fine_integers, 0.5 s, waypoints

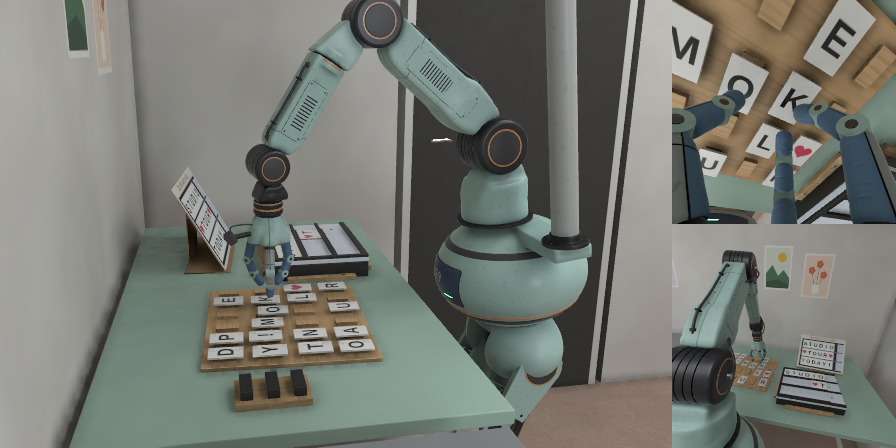R 472 16 66, 0 -8 -100, -7 -99 8, 42, tips 0 -49 146, 17 9 147, -17 10 146. Base. Camera 612 1329 541, -20 -94 -26, -98 21 0
47181,1637,6569,30582,-1140,83,4206,0,-4858,14646,1682,943,14663,-1661,968,14650,0,0,0

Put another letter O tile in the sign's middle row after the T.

46905,4536,4528,31389,-1175,83,4243,0,-4886,14671,1682,980,14632,-1668,979,14646,-11,14,1
